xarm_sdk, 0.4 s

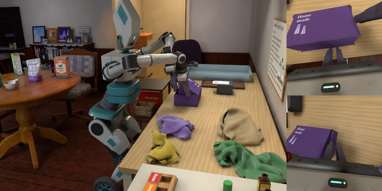R 522 -149 96, 17 34 -92, 0 -94 -35, 15. L 426 -42 85, 21 0 -98, -1 -100 0, 15. Base. Camera 722 -1744 609, -28 91 -31, 96 28 -3
right.set_servo_cartesian([522.2, -149.4, 95.8, -159.3, -9.2, -3.8])
right.set_gripper_position(98)
left.set_servo_cartesian([425.6, -41.7, 85.0, 180.0, -12.1, -0.3])
left.set_gripper_position(97)
base.move(0.0, 0.0, 0.0)

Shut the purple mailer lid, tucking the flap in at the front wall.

right.set_servo_cartesian([536.5, -124.4, 136.7, -159.3, -7.0, -2.8])
left.set_servo_cartesian([427.7, -40.9, 81.0, 180.0, -12.0, -0.2])
base.move(-0.1, 0.0, 0.0)
